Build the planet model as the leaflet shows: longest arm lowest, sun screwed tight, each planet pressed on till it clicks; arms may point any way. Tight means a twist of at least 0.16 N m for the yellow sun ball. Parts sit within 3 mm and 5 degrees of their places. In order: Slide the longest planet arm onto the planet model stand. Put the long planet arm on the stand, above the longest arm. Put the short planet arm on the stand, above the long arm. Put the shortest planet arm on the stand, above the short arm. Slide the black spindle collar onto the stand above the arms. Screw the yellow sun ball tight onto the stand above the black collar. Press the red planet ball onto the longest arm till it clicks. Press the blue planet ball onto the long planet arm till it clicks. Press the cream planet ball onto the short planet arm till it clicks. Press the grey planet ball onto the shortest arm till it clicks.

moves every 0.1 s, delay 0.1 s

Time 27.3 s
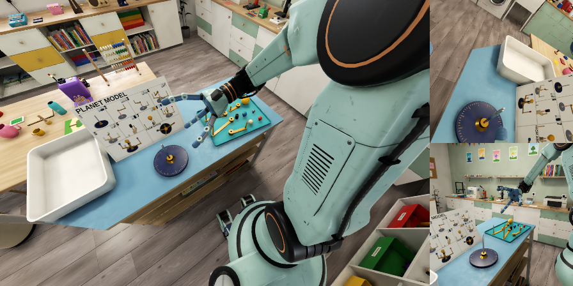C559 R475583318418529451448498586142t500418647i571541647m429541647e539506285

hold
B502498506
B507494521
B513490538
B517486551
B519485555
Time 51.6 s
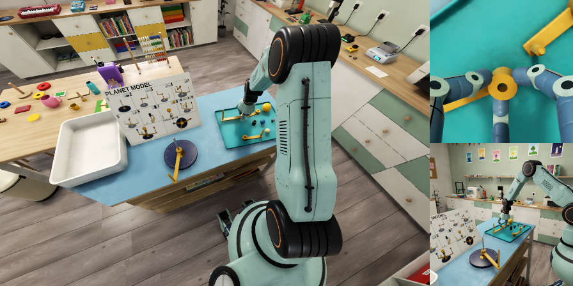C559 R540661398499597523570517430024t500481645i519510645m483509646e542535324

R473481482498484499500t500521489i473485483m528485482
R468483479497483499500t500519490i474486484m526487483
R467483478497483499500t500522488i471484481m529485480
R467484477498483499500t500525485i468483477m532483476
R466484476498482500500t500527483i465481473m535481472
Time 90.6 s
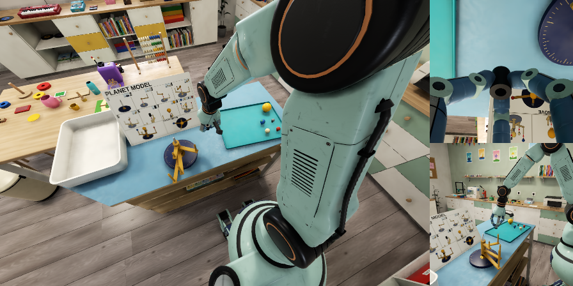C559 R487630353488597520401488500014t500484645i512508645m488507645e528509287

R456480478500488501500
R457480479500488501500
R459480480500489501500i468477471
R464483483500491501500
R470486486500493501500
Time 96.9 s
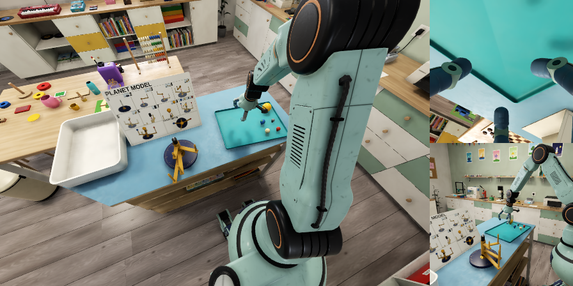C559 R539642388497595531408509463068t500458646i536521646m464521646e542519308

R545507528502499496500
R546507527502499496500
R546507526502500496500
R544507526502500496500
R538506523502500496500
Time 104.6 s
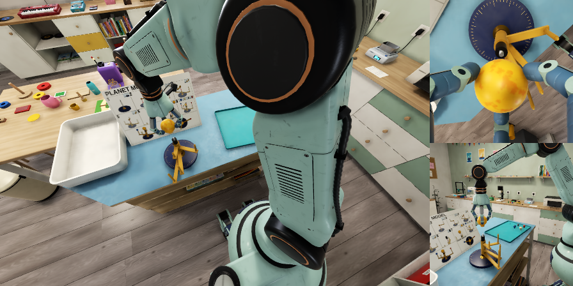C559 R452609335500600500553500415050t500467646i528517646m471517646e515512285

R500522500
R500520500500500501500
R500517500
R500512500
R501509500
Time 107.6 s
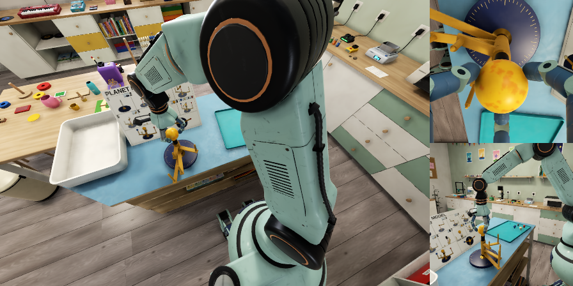C559 R452622335500600500525500597050t500467646i528517646m471517646e511516289

R500501499500556500500
R500501499501557500500
R500501500501556500500
R500501499500556500500
R500501499500555500500
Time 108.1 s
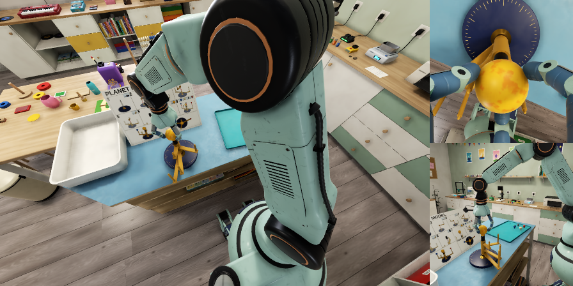C559 R452622335500600500597500524050t500467646i529517646m471518646e511516289

R500501499500548500500t500508498i488495496m510492496
R500501499500538500500
R500501499500522500500
hold
hold
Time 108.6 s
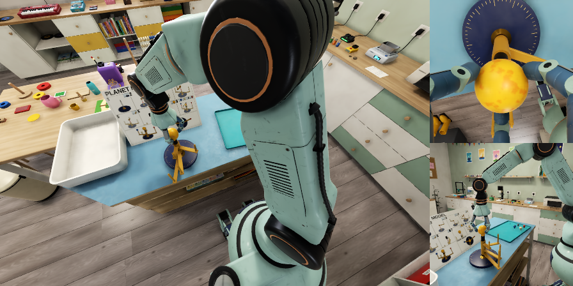C559 R452622335500600500591500458050t500467646i529516646m472517646e511516289

hold
R499501499500498500500t500504499i494498499m505497499
R499501499500497500500t500501500i499500500m501500500
R500501499500491500500t500498500i502501500m498501500
R500501500500483500500t500496500i503502500m496502500
R500500500500472500500t500496500i503501500
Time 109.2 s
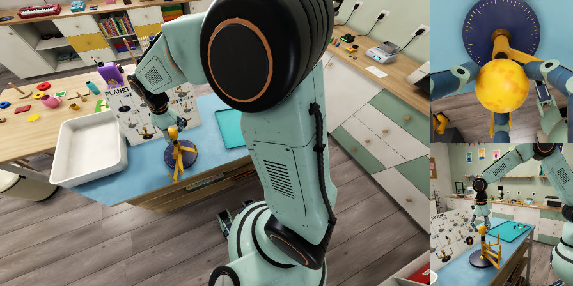C559 R452623335500600500593500463053t500466646i530518647m471517646e511516289

R500499500500460500500t500497500i503501500
R500499500500452500500t500498500i502501500m498501500
R500500500500447500500t500498500
R500500500500445500500i501501500m498501501
R500499500500445499500
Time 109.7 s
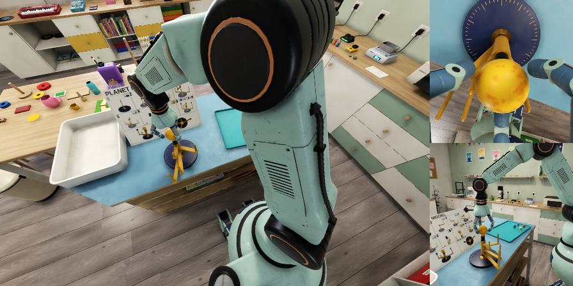C559 R452622335500600500592500539061t500461646i534519647m467519646e512516289

R500499500499445499500
R499500500499445500500
R500500500500445500500
R500500500500445500500
R500500500499445500500
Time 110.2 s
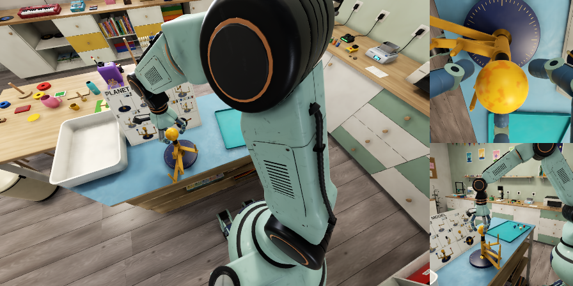C559 R452622335500600500512500599064t500461646i534520647m465520647e512516289

R500500500499445500500
R500499500500445500500
R500499500500445500500
R500500500500445500500
R500500500500445500500
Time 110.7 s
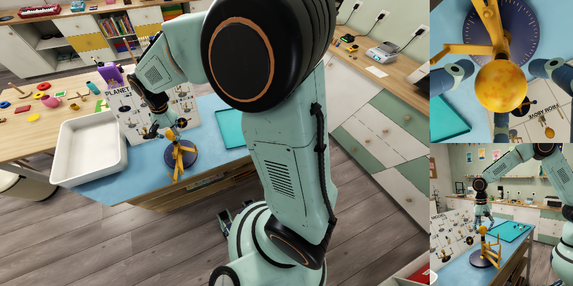C559 R452622335500600500420500560064t500461646i534520647m465520647e512516289

R500500500500444500500
R500500500500445499500
R500500500500446499500
R500499500500445500500
R500499500500445500500
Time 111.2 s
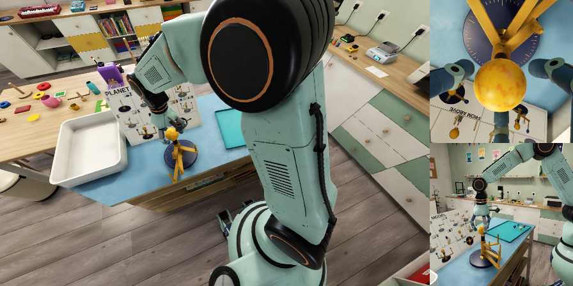C559 R452622335500600500408500460064t500461646i534520647m465520647e511516289

R500500500500445500500
R500500500500444500500
R500500500500445500500
R500499500500445500500
R500499500500446500500
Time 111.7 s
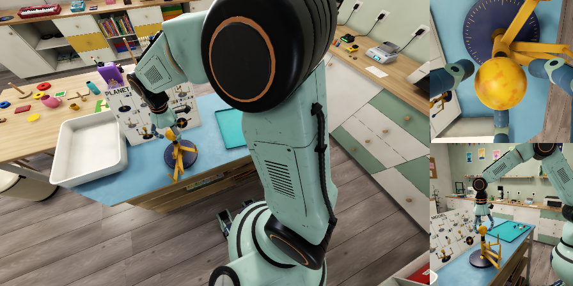C559 R452622335500600500489500401064t500461646i534520647m465520647e512515289

R500500500500453500500
R500500500500463500500
R500500500500479500500
hold
hold
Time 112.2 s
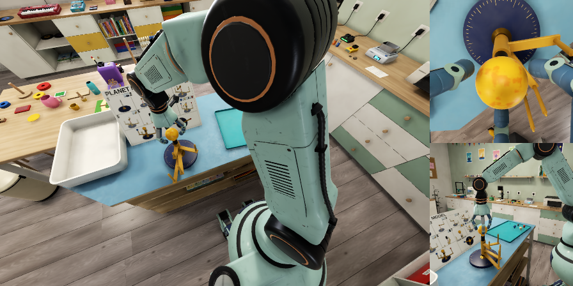C559 R452621335500600500561500421064t500461646i534520647m465520647e512515289

hold
Rt500504501i496498500m504497500
R500500500500501500500
R500500500500502500500t500504500i496498500m505497500
R500500500500504500500t500506500i496497500m505498500
R500500500500509500500t500506500i496497500m505498500
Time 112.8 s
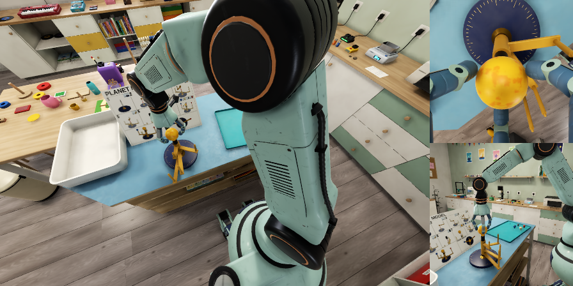C559 R452621335500600500560500420056t500464647i531518647m469518647e512515289

R500500500500516500500t500501500i501500500m505497500
R500500500500528500500t500502499i497499499m502498499
R500500500500539500500t500506498i492496498m506496498
R500500500500547500500t500511497i487493496m510494496
R501500500500552500500t500512497i487493496m511493496
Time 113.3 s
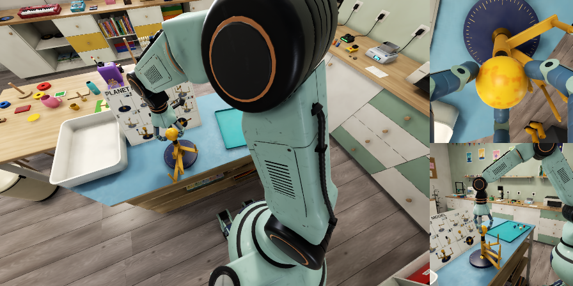C559 R452621335500600500521500402051t500466647i530517647m472516647e512515289

R500500500500555500500m511493496
R500500499500555500500
R500500499500555500500
R500500499500556500500
R500500499500556500500
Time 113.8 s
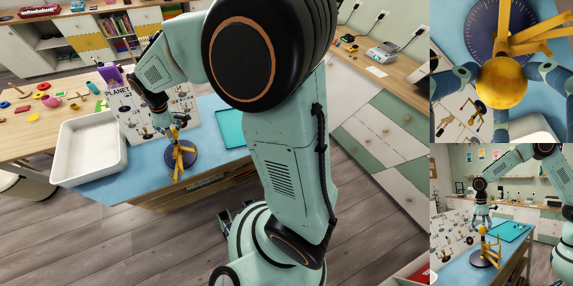C559 R452621335500600500428500431049t500467647i529517646m472515646e512515288

R500500499500555500500
R500500499500555501500i490492496m512494496
R500500499500555501500
R500500499500555500500
R499500499500555500500
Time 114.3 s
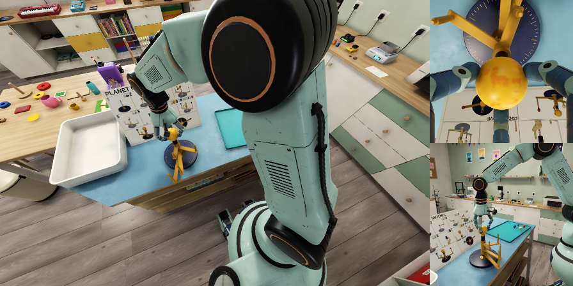C559 R452621335500600500404500529049t500467647i529517646m472516647e512515289

R499500498500555501500
R499500499500555501500
R499500499500556500500
R499500499500555500500
R498500499501555500500
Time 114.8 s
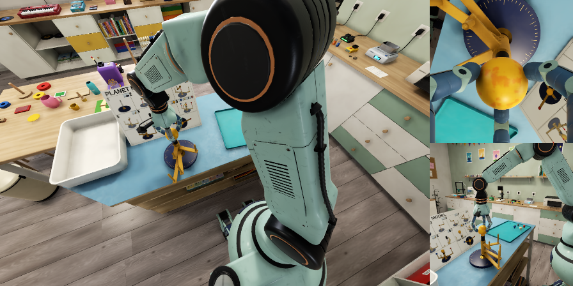C559 R452621335500600500477500597049t500468647i529517646m472516647e512516289

R499500500501555500500i490490496
R499500500500555501500
R499500500500555501500
R499500500501556500500
R499500500501555500500
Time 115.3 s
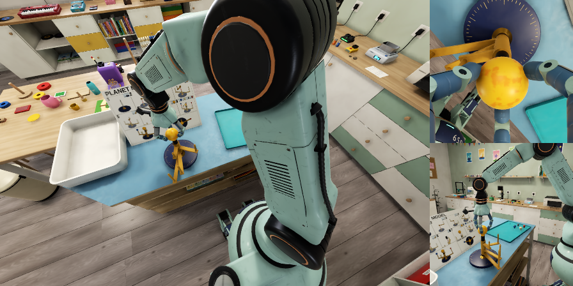C559 R452622335500600499573501568049t500468647i529517646m473517647e512516289

R499500500500554500500
R499500500500554500500
R499500501501548500500
R500500500501537500500
R500500500500521500500
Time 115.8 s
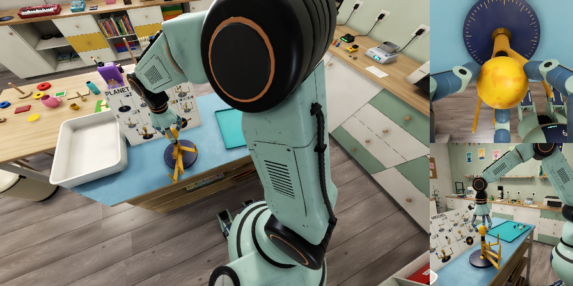C559 R452622335500600500597500475049t500468647i530516646m473517647e512515289

Ri488492496m510492496
hold
hold
R500500501500499500500t500505498i494496498m505496498
R500500500500497500500t500501500i500499500m501500500
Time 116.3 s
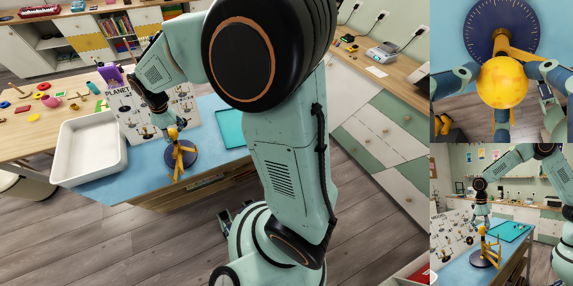C559 R452622335500600500591500458049t500468647i530517646m473516646e512515289

R500500500500492500500t500498500i502501500m498501500
R500500500500485500500t500496500i504501500m497502500
R500501500500472500500t500493500i506503500m493504500
R500501500500460499500
R500500500500452499500i501501500m496502500
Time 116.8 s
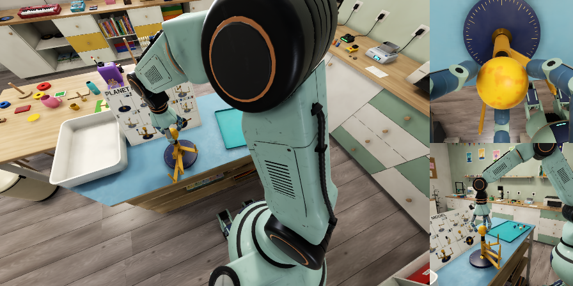C559 R452622335500600500598500482058t500463647i534519647m469519647e512515289

R500500500500448500500t500499500
R500500500499446500500i499500500
R500500500499445500500
R500500500500445500500
R500500500500445500500
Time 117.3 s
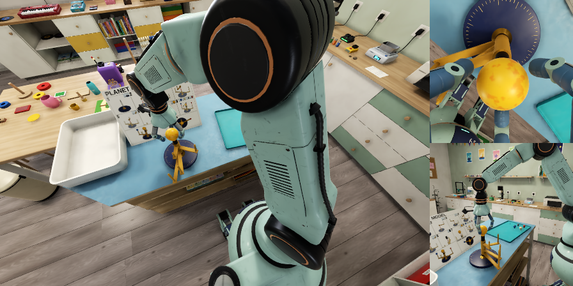C559 R452622335500600500569500573064t500460647i535520647m466520647e512516289

R500500500500445500500
R500500500500445500500
R500500500499444500500
R500500500499445500500
R500500501500445500500
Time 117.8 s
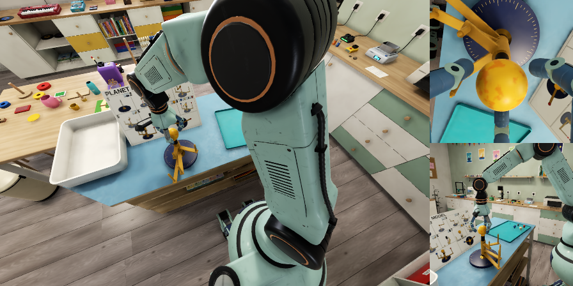C559 R452622335500600500471500596064t500460647i535520647m466520647e512515289

R500500500500445500500
R500500500500445499500
R500500500500445499500
R500500500500445500500
R500500500500445500500
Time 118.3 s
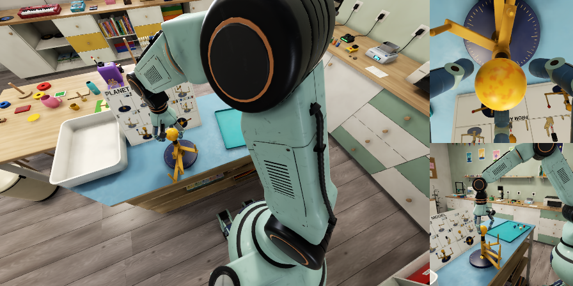C559 R452622335500600500403500522064t500460647i535520647m466520647e512516289

R500500500500445500500
R500500500500445500500
R500500500500445500500
R500500500500445500500
R500500500500445499500
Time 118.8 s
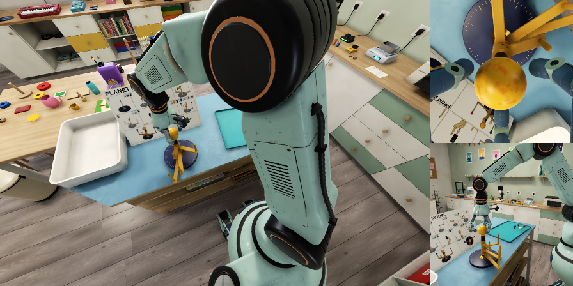C559 R452622335500600500432500427064t500460647i535520647m466520647e512515289

R500500500500445499500
R500500500500445500500
R500500500500446500500
R500500500500453500500
R500500500500463500500
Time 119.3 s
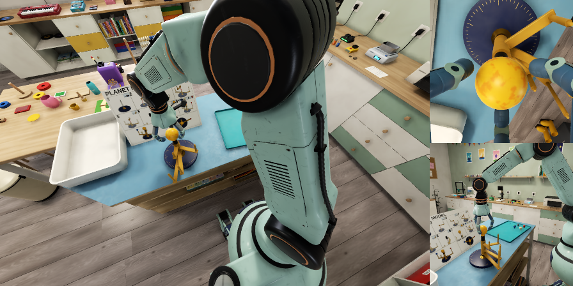C559 R452622335500600500529500404064t500460647i535520647m466520647e512516289

R500500500500479500500
R500500500500493500500
hold
hold
Rt500506500i496498500m504497500
R500500500500501500500
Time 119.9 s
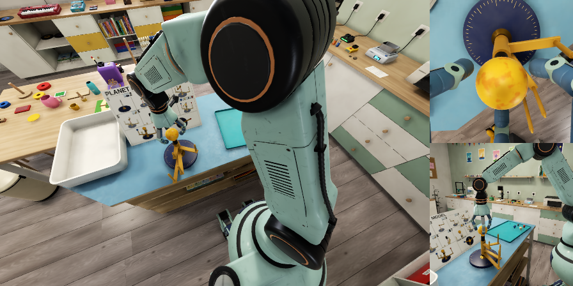C559 R452622335500600500561500421064t500460647i535520647m466520647e512516289

R500500500500502500500t500506500i496498500m504497500
R500500500500504500500t500506500i496497500m504497500
R500500500500509500500t500506500i496497500m505497500
R500500500500516500500t500501499i499500500
R500500499500528500500t500504499i496498499m503498499
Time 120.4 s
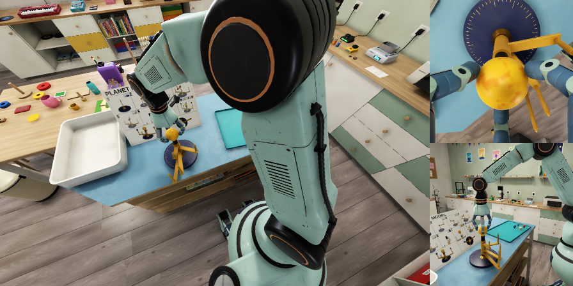C559 R452622335500600500555500416052t500467648i531517647m471517647e512516289

R501500499500539500500t500508497i491496497m507496497
R501500500500548500500t500512497i487493496m511493496
R500500500500553500500t500513496i487494496
R500500499500554500500m512494496
R500500499500555500500t500511496
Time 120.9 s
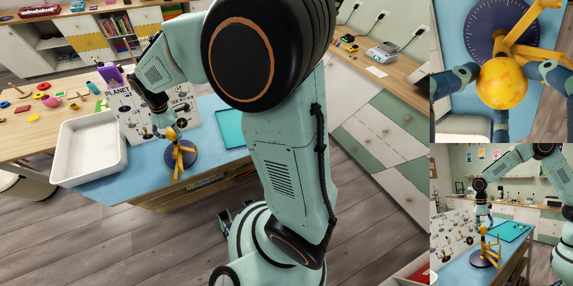C559 R452622335500600500481500402050t500468647i529516646m472516646e512516289

R500500499500555500500
R500500499500555500500
R500500499500555501500
R500500499500554501500
R499500499500555500500
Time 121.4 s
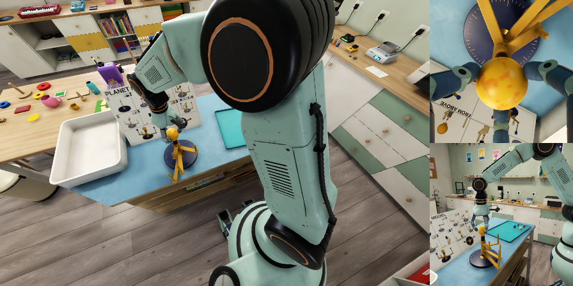C559 R452622335500600500406500467049t500468647i529517646m472516646e512516289

R499500499500555500500
R499500499500556500500
R499500499500555500500
R499500499500555500500
R499500499500555500500t500511497i489493496
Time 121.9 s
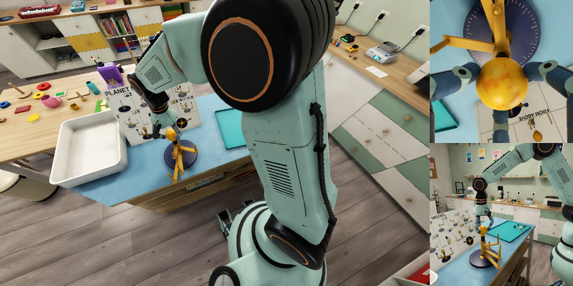C559 R452622335500600500424500565049t500468646i529517646m471516646e511516289

R499500499500555500500
R499500500501555500500
R499500500501555500500
R499500500500555501500
R499500500500555501500
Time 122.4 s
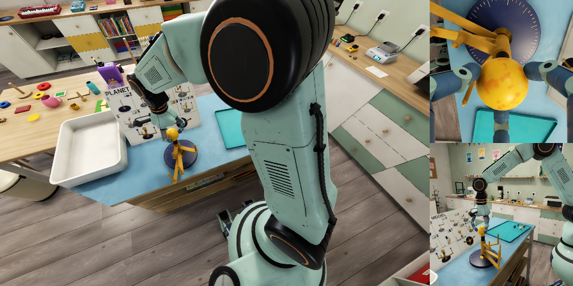C559 R452622335500600500518500598049t500468646i529517646m472517646e511516289

R499500500500555500500
R499500500500555500500
R500500500501555500500
R500500500501555500500
R500500500500554500500
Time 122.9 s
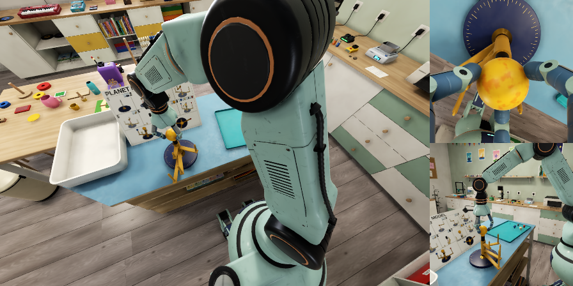C559 R452622335500600500594500533049t500469646i529517646m472517646e512516289

R500500500500548500500
R500500500500537500500t500510497i488492496m511492496
R500500500500521500500
hold
hold
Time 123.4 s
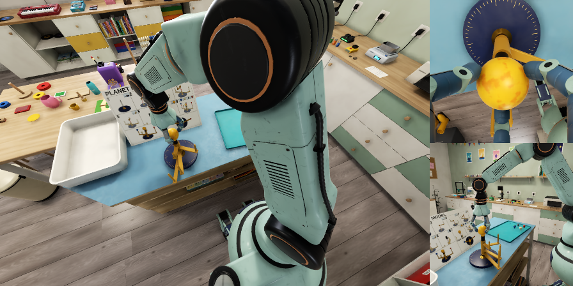C559 R452622335500600500591500459049t500468647i530517646m472517646e511516289

R501500500500499500500t500507498i491495497m508494497
R501500500500497500500t500503499i497498499m503498499
R500500500500492500500t500499500i501501500m499501500
R500500500500484500500t500497500i503501500m498502500
R500500500500472500500t500495500i505502500m496503500
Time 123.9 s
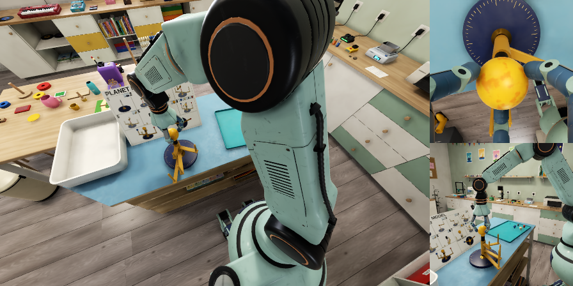C559 R452622335500600500593500464052t500467647i530517646m471517646e512516289

R500500500500461500500t500493500i506503500m495504500
R500500500500453500500t500495500i502502500m496502500
R500500500500448500500t500498500
R500500500500445500500
R500500500500445500500
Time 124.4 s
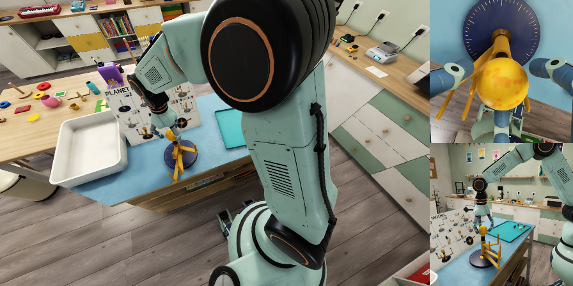C559 R452622335500600500592500538064t500460647i535520646m466520647e512516289

R500500500500444500500
R500500500500445499500
R500500500499445499500
R500500500499444500500
R500500500500445500500
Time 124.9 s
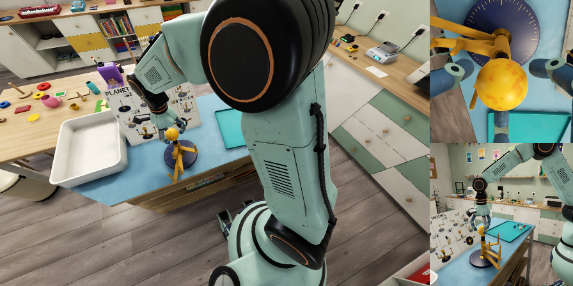C559 R452622335500600500512500599064t500460647i535520646m466520647e511516289

R500500500500445500500
R500500500500445500500
R500500500500446500500
R500500500500445499500
R500500500500444499500
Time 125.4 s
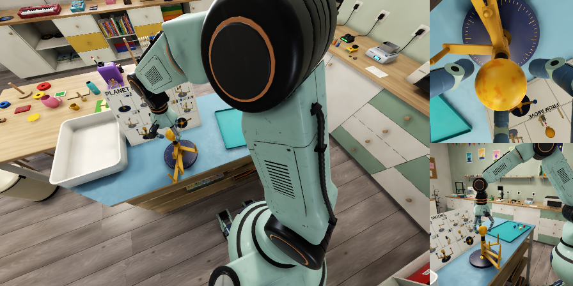C559 R452622335500600500420500561064t500460647i535520646m466520647e512515289

R500500500499445500500
R500500500499445500500
R500500500500445500500
R500500500500445500500
R500500500500445500500
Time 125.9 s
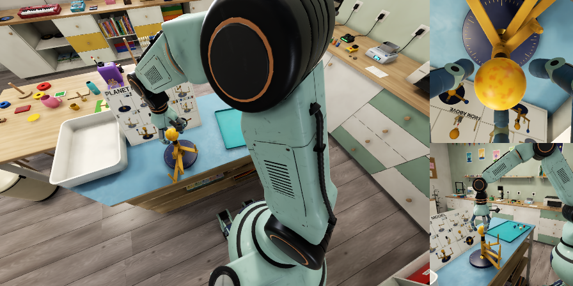C559 R452622335500600500408500461064t500460647i535520646m466520647e512516289

R500500500500445500500
R500500500500445500500
R500500500500445500500
R500500500500445500500
R500500500500446500500
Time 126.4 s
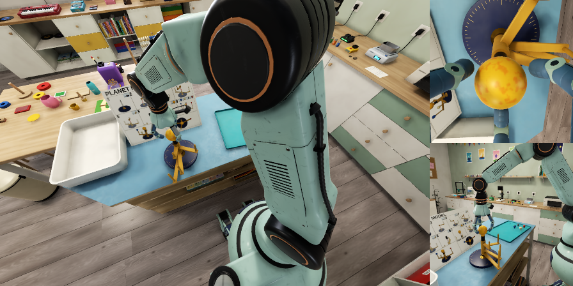C559 R452622335500600499489499401064t500460647i535520646m466520647e512516289

R500500500500453500500
R500500500500463500500
R500500500500479500500
hold
hold
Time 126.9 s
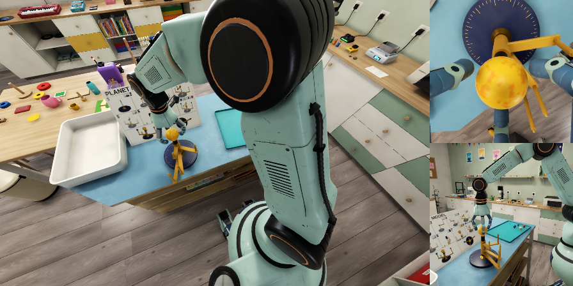C559 R452622335500600500560500420064t500460647i535520646m466520647e511516289

hold
Rt500505500i496498500m504498500
R500500500500501500500
R500500500500502500500t500505500i496498500m504498500
R500500500500504500500t500505500i496498500m504497500
R500500500500509500500t500505500i496498500m504497500
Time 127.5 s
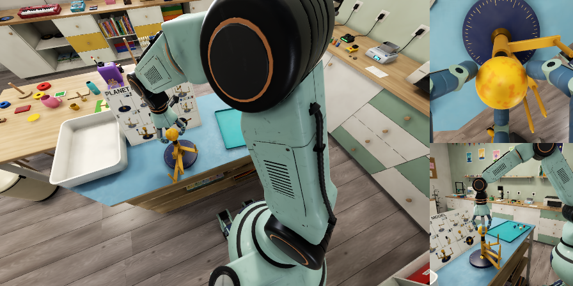C559 R452622335500600500560500420056t500465647i531518646m469518647e512516289

R500500500500516500500t500500499i499499500m504497500
R500500500500528500500t500502499m501500500
R500501500500539500500t500506499i495497499m505498499
R500501500501547500500t500510498i490495497m509495497
R501500499500553500500t500512497i487493496m512492496
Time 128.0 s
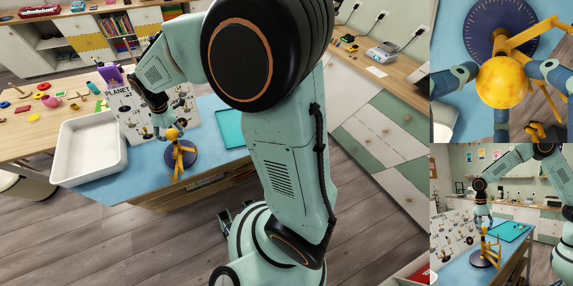C559 R452622335500600500521500402052t500466647i531517647m472517647e511516289

R501500499500555500500
R500500499500555500500i488494496m511493496
R500500499500555500500
R500500499500555500500
R500500499500555500500
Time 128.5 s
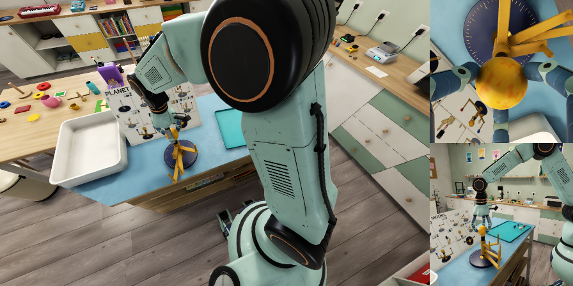C559 R452622335500600500427500432049t500467647i528517646m472515647e512516289

R500500499500555500500
R500500499500555501500
R499500499500555501500i490493497
R499500499500555500500
R499500499500555500500
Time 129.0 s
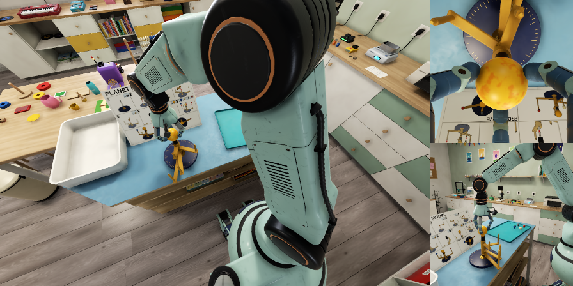C559 R452622335500600500404500529049t500467647i528517646m472516647e512516289

R499500499500555501500
R499500499500555501500
R499500499500555501500
R499500499500555500500
R499500500500555500500
